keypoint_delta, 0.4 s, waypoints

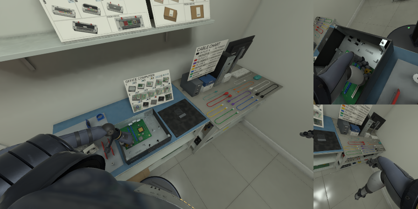R 513 353 106, 0 100 0, 37 0 93, 96, tips 15 -12 123, 21 106 124, 4 106 125, -13 107 122, -28 104 102. L -210 745 258, -22 98 0, -98 -22 -4, 9, tips 17 -34 124, 25 -58 124, 6 -58 124, -10 -40 61, -21 -40 55. Base. Camera 788, 0 76 65, 100 0 0

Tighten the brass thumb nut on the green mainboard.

R500501501 L488499479541503558507499525t498481492i497508497m499506497r500499496l500499497 B500500500
